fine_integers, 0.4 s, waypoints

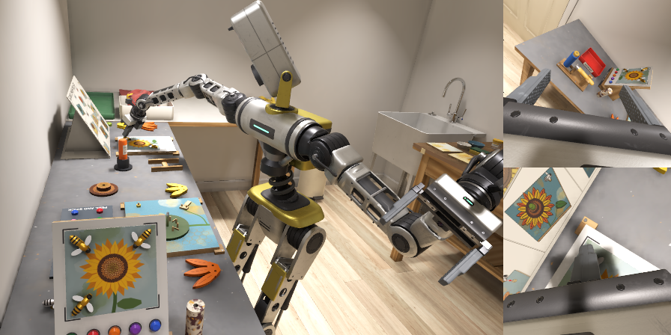R 232 -829 47, 25 -48 -84, -89 -45 -1, 0. L 299 620 350, 85 -10 -51, 14 -90 41, 110. Base. Camera 826 822 660, -59 -70 -39, -79 60 12
23186,-82870,4739,23518,-14588,6964,0,29944,62040,35020,24499,4770,13558,11000,0,0,0

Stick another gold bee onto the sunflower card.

23196,-82876,5740,23609,-14573,6796,34,29968,61848,35159,24494,4680,13603,11000,2,-8,0
